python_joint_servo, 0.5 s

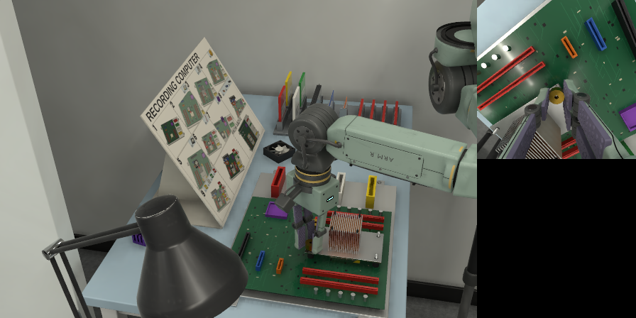R joints -111 93 86 129 86 91 -74, 486 273 62, 1 1 -100, 83 -56 0, 20. Torso joints 620. Base. Camera 359 1136 809, 24 -81 -54, -97 -26 -5
arm.servo_j([-1.936, 1.617, 1.507, 2.246, 1.504, 1.588, -1.284])
arm.gripper.move(0.020)
torso.move(0.620)
base.move(0.000, 0.000, 0.000)

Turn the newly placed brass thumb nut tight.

arm.servo_j([-1.933, 1.606, 1.480, 2.239, 1.489, 1.621, -0.292])
arm.gripper.move(0.014)
torso.move(0.612)
